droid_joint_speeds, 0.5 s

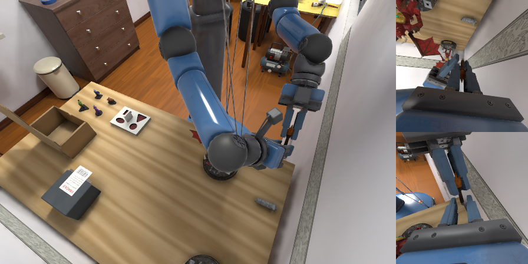R joints -3 22 68 55 -95 61, 538 -6 227, -14 81 -57, 85 39 35, 24. L joints -18 -7 110 19 -52 -29, 517 16 253, 65 -48 -59, 64 77 7, 15. Torso joints 830. Base. Camera 726 -276 687, -55 13 -83, 28 96 -4

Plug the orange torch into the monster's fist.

[0.09, 0.00, 0.10, 0.01, -0.12, 0.03, 0.74, 0.00, 0.00, 0.00, 0.00, 0.00, 0.00, 1.00, 0.000, 0.000, 0.000, 0.000]
